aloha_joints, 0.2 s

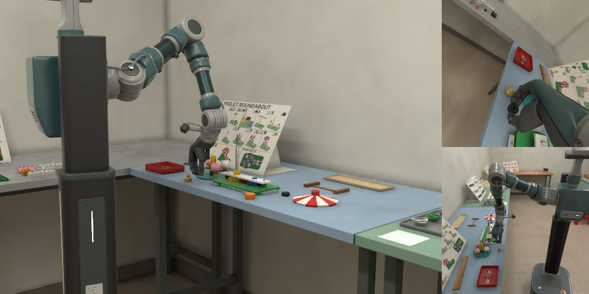R joints 138 47 111 127 102 63 4, 185 -458 48, 1 -1 -100, 100 1 1, 20, tips 15 30 123, 23 65 125, 6 66 124, -10 43 56, -22 42 51. Torso joints 655. Base. Camera -1556 307 424, 89 -44 -15, -44 -90 0
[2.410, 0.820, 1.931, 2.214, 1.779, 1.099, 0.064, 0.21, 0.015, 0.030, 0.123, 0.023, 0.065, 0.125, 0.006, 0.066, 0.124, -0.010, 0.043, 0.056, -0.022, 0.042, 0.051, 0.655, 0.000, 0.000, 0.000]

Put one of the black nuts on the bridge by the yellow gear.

[2.356, 0.760, 1.906, 2.056, 1.389, 1.195, 0.039, 0.06, 0.017, 0.042, 0.121, 0.022, 0.059, 0.123, 0.006, 0.060, 0.123, -0.010, 0.043, 0.056, -0.021, 0.041, 0.051, 0.655, 0.000, 0.000, 0.000]
